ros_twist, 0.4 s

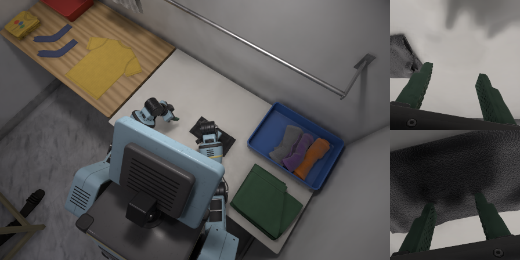R 571 3 42, 25 -4 -97, 15 99 0, 50. L 553 246 104, 35 -23 -91, 55 84 0, 56. Base. Camera 169 -157 1267, 29 20 -94, 47 -88 -5

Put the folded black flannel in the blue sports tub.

right_twist: {linear: {x: -0.011, y: 0.006, z: -0.039}, angular: {x: 0.00, y: 0.00, z: -0.01}}
right_gripper: {position: 0.050}
left_twist: {linear: {x: -0.042, y: 0.074, z: 0.051}, angular: {x: -0.13, y: -0.25, z: 0.29}}
left_gripper: {position: 0.056}
cmd_vel: {linear: {x: 0.000, y: 0.000}, angular: {z: 0.000}}
